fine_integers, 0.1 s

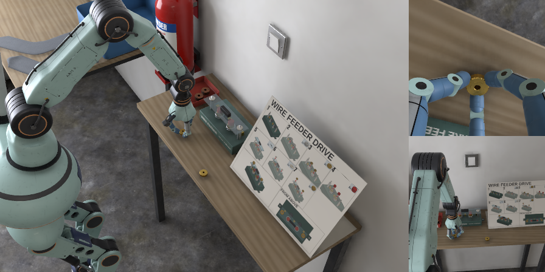R 458 -28 21, 0 0 -100, 7 100 0, 20, tips 0 -17 146, 16 10 146, -16 9 146. Base. Camera -75 -1178 1361, 32 60 -73, 88 -47 1
45757,-2779,2107,-1175,-31392,29,2003,0,-1729,14588,1562,980,14566,-1591,908,14581,0,0,0

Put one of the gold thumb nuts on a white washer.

46457,-2640,4397,250,-31415,30,499,0,-293,13905,-114,-146,13574,205,-101,13540,-3,1,0
